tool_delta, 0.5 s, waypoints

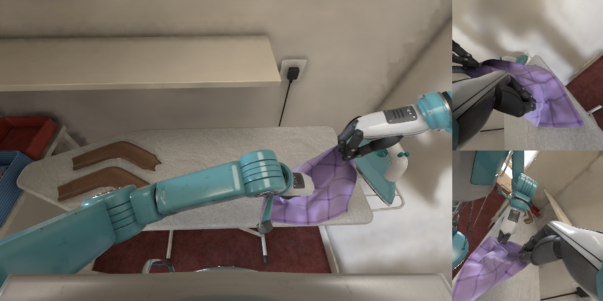R 266 363 249, -14 99 3, -97 -15 19, 0, tips 15 41 125, 22 49 125, 4 48 126. L 156 493 215, -4 97 25, -99 0 -16, 0, tips 15 -41 124, 22 -49 125, 6 -47 126. Base. Head 0 54. Camera 1467, 0 81 58, 100 0 0

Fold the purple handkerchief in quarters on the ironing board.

R500508449500500500500t504534483i496478488m501488493 L487500450500500500500t504470485i496522488m500511493
